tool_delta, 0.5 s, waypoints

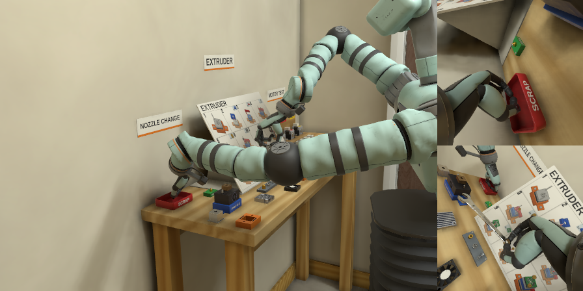R 144 282 1196, 1 100 0, -98 1 19, 0, tips 15 29 91, 15 49 92, 5 29 64. L -143 385 1073, -46 88 9, -21 -1 -98, 0, tips 17 -30 91, 16 -47 92, 6 -37 52. Base. Camera 404, -1 22 98, 100 4 0

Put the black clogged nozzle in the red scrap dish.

R500500500t504526479i506476478m500500500 L504500506501500500500t499491494i501510493m500500500 B500500500
